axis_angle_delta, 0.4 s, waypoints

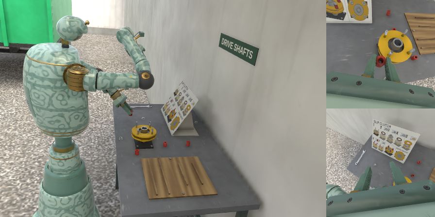R 454 -76 503, 65 26 -71, 38 -93 0, 46. L 395 -83 171, 55 -44 -71, -62 -78 0, 23. Base. Camera -274 -1474 890, 50 77 -40, 85 -51 10

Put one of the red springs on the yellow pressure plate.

right position: 0.0 0.0 0.0
left position: -0.7 -3.9 0.2; rotation: -0.03 -0.02 -1.00 6.2; gripper: 2.0
